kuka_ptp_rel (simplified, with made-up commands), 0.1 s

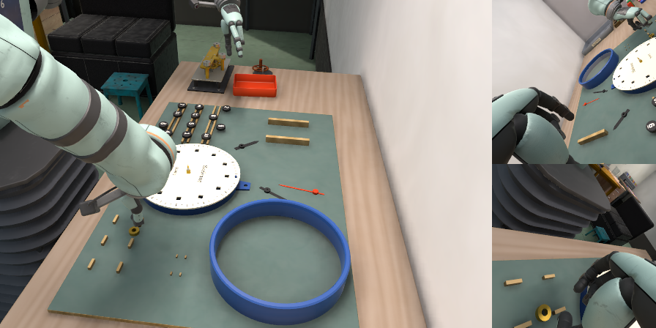R joints 117 54 -137 109 -22 44 50, 384 -149 52, -1 1 -100, -57 82 1, 16, tips 14 19 91, 14 59 92, 5 37 63. L joints 63 97 -64 103 163 -47 -59, 491 311 171, 15 -27 -95, -45 84 -31, 48, tips 13 2 104, 13 -80 105, 5 -36 62. Torso joints 215. Base. Camera 621 -597 520, -8 79 -60, 99 12 3

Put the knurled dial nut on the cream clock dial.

R: PTP_REL {A1 -1.93, A2 -0.31, A3 1.13, A4 -0.91, A5 -1.68, A6 0.06, A7 -0.16}
R: GRIP(16.4)
L: PTP_REL {A1 0.14, A2 0.08, A3 0.02, A4 0.02, A5 0.02, A6 -0.09, A7 0.14}
SET_torso({t1 -0.9})
